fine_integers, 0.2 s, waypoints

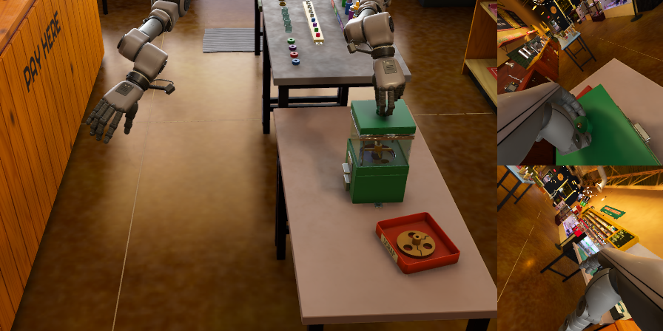R 684 -275 285, 31 -29 -90, 92 -15 37, 96, tips 15 -12 123, 26 105 124, 5 106 125, -16 106 122, -40 102 103. L 401 403 283, -1 5 -100, -94 -35 -1, 28, tips 15 -26 124, 22 -68 125, 5 -70 125, -12 -43 56, -28 -40 50. Base. Camera 1971 382 1179, -79 -18 -58, -22 98 -1
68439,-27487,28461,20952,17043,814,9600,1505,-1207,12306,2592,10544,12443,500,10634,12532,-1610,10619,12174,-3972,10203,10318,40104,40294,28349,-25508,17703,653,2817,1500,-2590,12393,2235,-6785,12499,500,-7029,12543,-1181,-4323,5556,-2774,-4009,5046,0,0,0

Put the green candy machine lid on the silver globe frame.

68460,-27455,28470,20954,17043,824,9600,1499,-1201,12307,2592,10539,12445,500,10631,12533,-1610,10615,12175,-3972,10200,10320,40157,40335,27858,-25503,17694,646,1295,1701,-4829,11694,2133,-5868,12205,500,-5770,12089,-1160,-4265,5578,-2748,-3996,5074,9,5,-4
